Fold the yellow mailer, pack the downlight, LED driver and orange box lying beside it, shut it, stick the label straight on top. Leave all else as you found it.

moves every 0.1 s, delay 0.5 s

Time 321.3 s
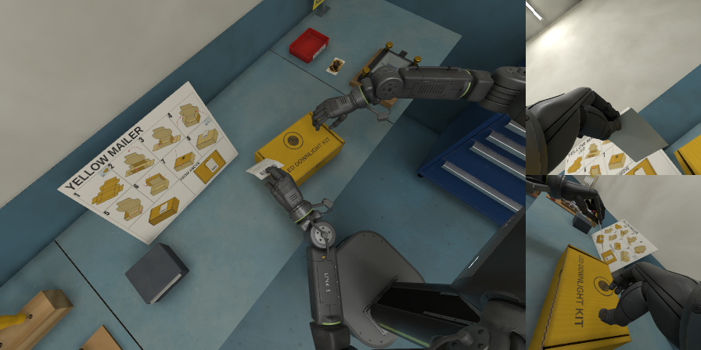C568 R545667357473596492406472481037t513515604i518564605m503565605r489566602l477568592e653629355 L505655315444542571526591467000t512463603i520458605m505456605r491464547l482465543e540664199

L530499545501500501500e507497548
L528500543501499501500e504494545
L520499530
L511499515501500501500
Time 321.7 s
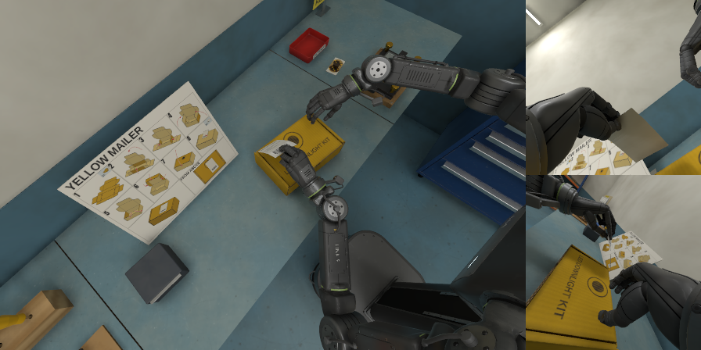C568 R542666362471595488411469465039t513514604i518565605m503566605r489566602l477568592e645630354 L515655331442540571525592469000t512463603i520458605m505456605r491464547l482465543e546670216

hold
Lt508464474i491528481m498521485
hold
hold
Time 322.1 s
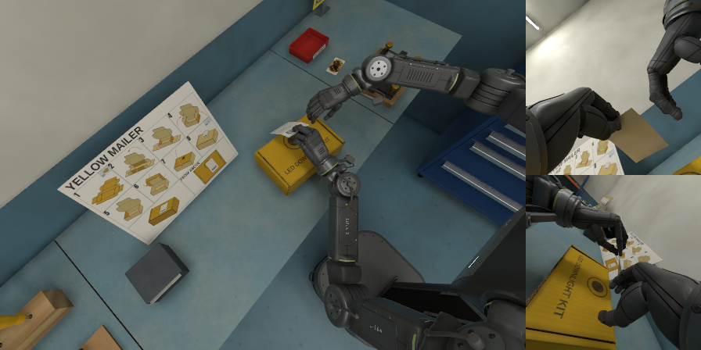C568 R542666362471595489412469465039t513513604i518565605m503566605r489566602l477568592e645629354 L524655347441538571524593471000t512463603i520458605m505456605r491464547l482465543e550670232

hold
hold
L499500498
L498500498
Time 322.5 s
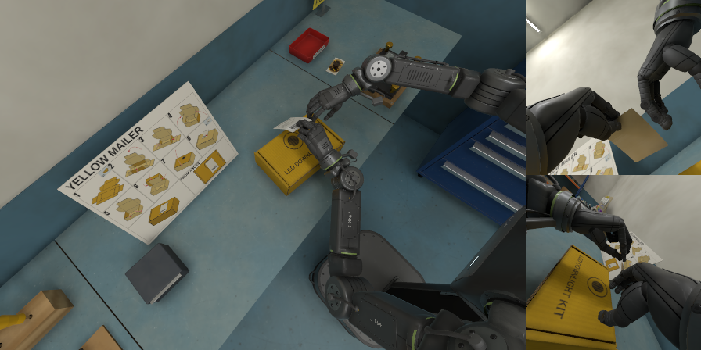C568 R542666362471595489412469465039t513513604i518565605m503566605r489566602l477568592e645629354 L526655349441537572523593471000t512463603i520458605m505456605r491464547l482465543e550669236

hold
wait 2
L503507497503497496500
L506514494505495493500
L508519492505495493500
